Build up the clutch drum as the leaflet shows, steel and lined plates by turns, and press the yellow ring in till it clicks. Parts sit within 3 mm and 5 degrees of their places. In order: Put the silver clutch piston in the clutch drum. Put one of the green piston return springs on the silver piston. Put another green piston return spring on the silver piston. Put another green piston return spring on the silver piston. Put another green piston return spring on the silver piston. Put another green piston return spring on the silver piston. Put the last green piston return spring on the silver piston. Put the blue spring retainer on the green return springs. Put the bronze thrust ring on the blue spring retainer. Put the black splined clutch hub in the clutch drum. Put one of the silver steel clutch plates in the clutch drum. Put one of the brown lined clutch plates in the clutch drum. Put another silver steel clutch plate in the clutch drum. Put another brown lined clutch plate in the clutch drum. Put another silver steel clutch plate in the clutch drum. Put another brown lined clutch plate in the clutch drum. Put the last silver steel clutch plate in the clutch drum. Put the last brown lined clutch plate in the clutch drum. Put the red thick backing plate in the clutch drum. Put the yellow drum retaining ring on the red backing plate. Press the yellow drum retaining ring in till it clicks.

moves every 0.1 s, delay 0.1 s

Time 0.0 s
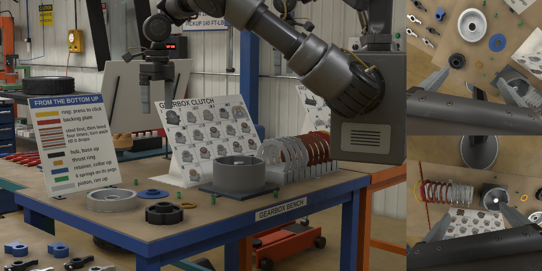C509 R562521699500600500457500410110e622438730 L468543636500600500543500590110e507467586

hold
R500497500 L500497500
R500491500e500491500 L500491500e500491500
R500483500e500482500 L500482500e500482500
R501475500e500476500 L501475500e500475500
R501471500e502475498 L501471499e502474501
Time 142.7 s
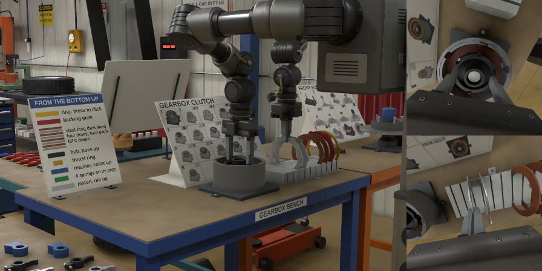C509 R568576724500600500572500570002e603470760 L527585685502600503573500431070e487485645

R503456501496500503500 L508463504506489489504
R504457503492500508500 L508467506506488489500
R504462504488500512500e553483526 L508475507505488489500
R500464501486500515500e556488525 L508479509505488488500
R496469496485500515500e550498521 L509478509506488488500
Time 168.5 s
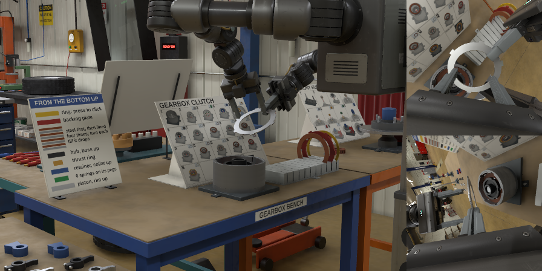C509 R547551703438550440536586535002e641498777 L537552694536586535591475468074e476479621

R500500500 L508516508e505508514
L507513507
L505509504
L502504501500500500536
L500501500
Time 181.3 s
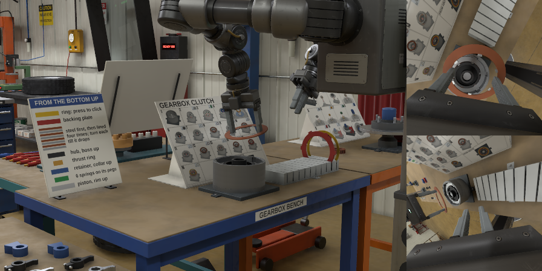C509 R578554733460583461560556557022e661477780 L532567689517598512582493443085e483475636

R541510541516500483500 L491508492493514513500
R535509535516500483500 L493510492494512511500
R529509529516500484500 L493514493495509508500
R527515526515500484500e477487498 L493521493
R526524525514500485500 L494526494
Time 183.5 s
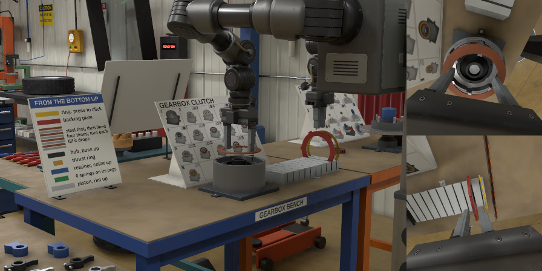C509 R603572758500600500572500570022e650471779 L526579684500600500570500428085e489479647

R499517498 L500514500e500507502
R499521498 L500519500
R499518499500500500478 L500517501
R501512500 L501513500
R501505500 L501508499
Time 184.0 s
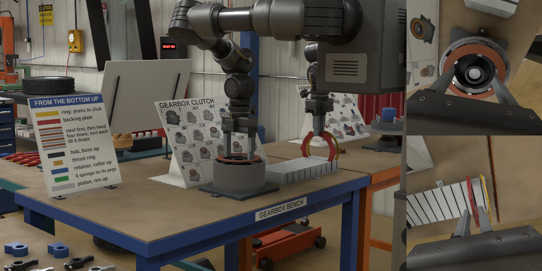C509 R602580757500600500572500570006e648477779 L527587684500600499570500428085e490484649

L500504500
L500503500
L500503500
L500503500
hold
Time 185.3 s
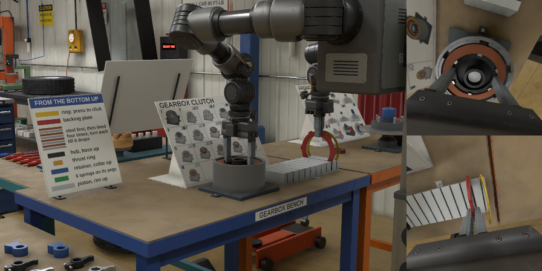C509 R602580757500600500572500570006e648477779 L526589684500600500570500428085e490486649

L500500500500500500490
L500500499500500500495
hold
hold
hold
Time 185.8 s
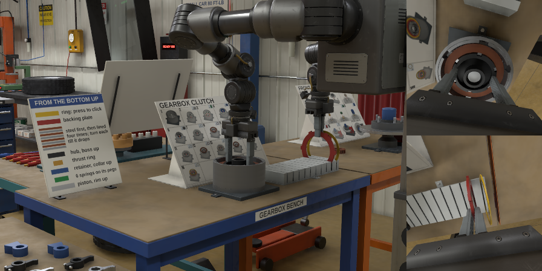C509 R602580757500600500572500570006e648477779 L527589684500600500570500428070e490486649

hold
R500494499 L500495501501499498500
R500479499 L501485501502496496500
R500461500499500501500e508471497 L503473502504492493500
R500449501498500502500 L506464503505490491500
R500445499496500504500 L507463504506488489504
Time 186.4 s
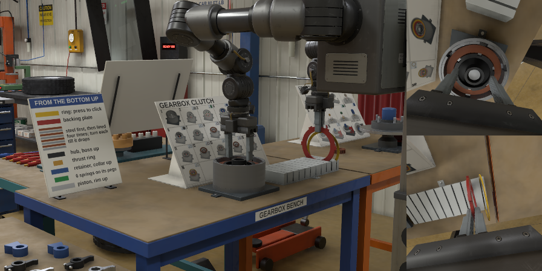C509 R603573757500600499572500570006e650472779 L527584685504600502573498432070e487484645

R498442498493500508500 L508468506506488489500
R493450493490500511500 L508475507506488489500e487492475
R484467486488500513500 L508479508506488489500e489495477
R474485475486500514500 L509478509506488489500
R462495464485500515500 L509475510507488488500
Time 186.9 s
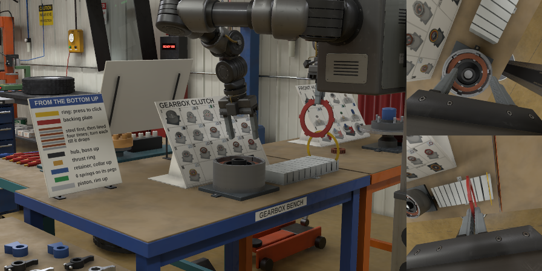C509 R599549753484597484570522568006e666462778 L531568688522596516585489449074e480478631

R455499457485500515500e491519504 L509472510507488488500
R452500454485500516500e484521503 L509471510506488489500
R452500453485500516500e482523504 L510472509505489490500
R453501454485500516500 L509477508505491492500
R453502454485501516500 L506485506504494494500
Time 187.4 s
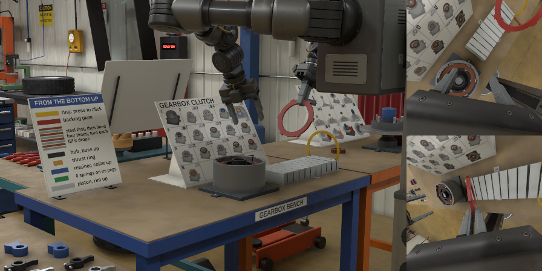C509 R577549732461584461560555558006e659473780 L536555693534589531591478465074e477476622

R452503454485501516500 L503493503
R452503455485500515500e470539498
R453503455486500515500e470540496
R458503459487500514500e472538494
R468502467490501511500
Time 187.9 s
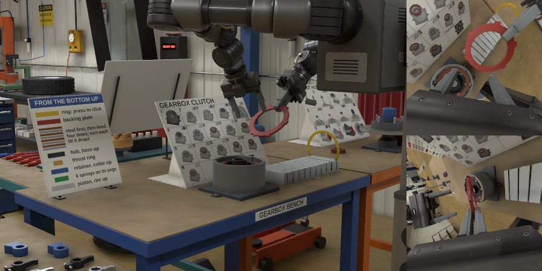C509 R554551711443560444543580542006e645492779 L537552694536587535591475468074e476477621

R478500479493500508500
R490500490
hold
hold
hold
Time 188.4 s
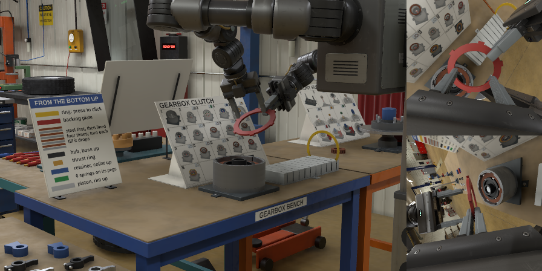C509 R547552703438551440536586535006e641497777 L537552694536587535591475468074e476477621

hold
L503508502
R500499499499500501500 L507515505
L508518507
L507515506
L504510504
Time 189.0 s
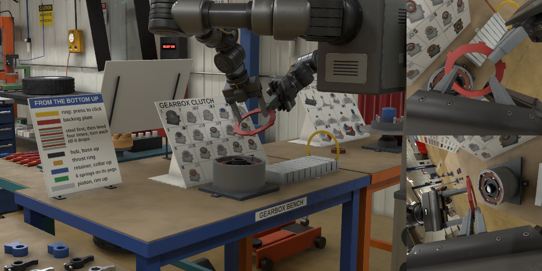C509 R547552703438550439536586535006e641498777 L539557696536587535591475468074e477481625

L502505501500499500536
hold
L501500500500500500500
hold
hold
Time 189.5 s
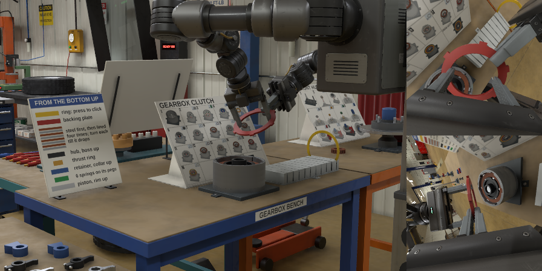C509 R547552703438550440536586535006e641498777 L539559697536587535591475468087e478483626

hold
hold
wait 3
R500499500500500500516
R501499500
hold
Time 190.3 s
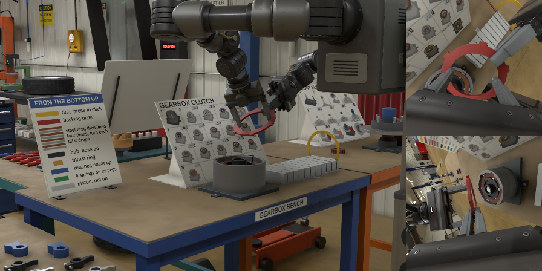C509 R547552703438551440536586535008e641497777 L540559697536587535591475468087e478483626

R501499500
hold
R502499502
R512493511
R523488521 L500499499500501500500
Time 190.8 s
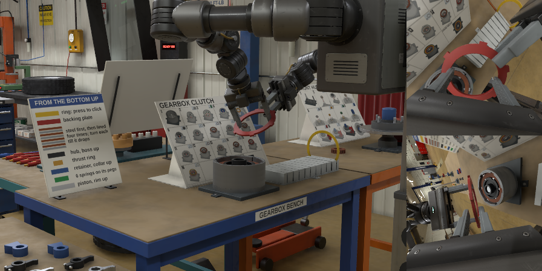C509 R548551704438550440536586535022e641497777 L540559697536587535591475468087e478483626

R531491529504500496500 L497502496498504504500
R534500531508500491500 L494506492496508508500
R538507536513500487500e523467504 L490509489494512511500
R542511541515500485500e523464502 L487511487493513512500e507483517
R545512544516500484500 L486511487493514512500e509483519
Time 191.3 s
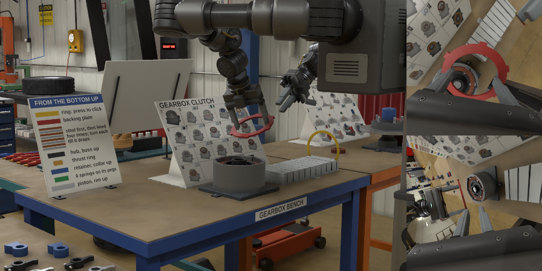C509 R563550719445564447546577545022e655488780 L537562694530592525589483458087e479480629

R547512545515500483500 L487510488493514513500e510487520
R549512546515499483500 L488511487493514513500e511491520
R548511546516499483500 L489511488493514513500
R547510546516500483500 L489508490493514513500
R546510545516500483500 L491506492493514513500
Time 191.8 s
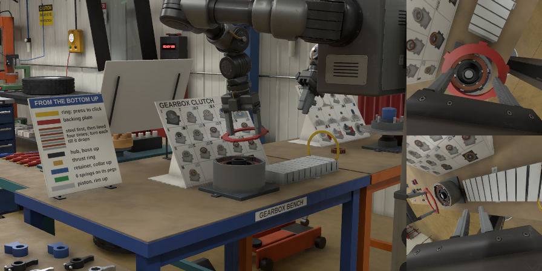C509 R588556743467589468564545562022e668473779 L530569687511599507578496437087e485474641

R540509540516500483500e497481498 L493509492494511511500
R534509533516500483500 L493513492496508508500
R530515529515500484500 L493520493498504504500
R528524527514500485500 L493525494499502501500
R521532521512499488500 L496519496
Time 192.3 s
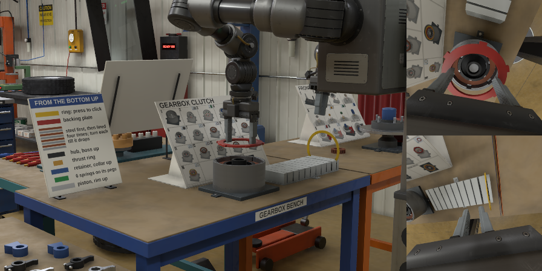C509 R604561758490599489571515568022e666467779 L527575684500600500570500428087e489475647

R514534513509499491500 L499509499
R507524506505500495500 L501501500
R503510502503500498500
L501499499
hold
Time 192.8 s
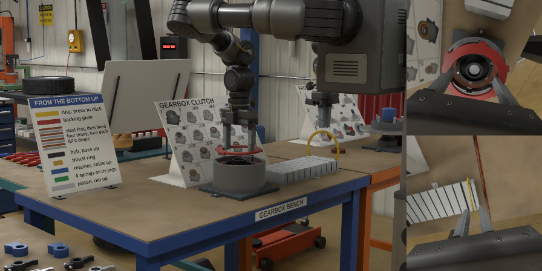C509 R609572763500600500572500570022e658472780 L526579684500600500570500428087e489479647

hold
hold
hold
hold
hold
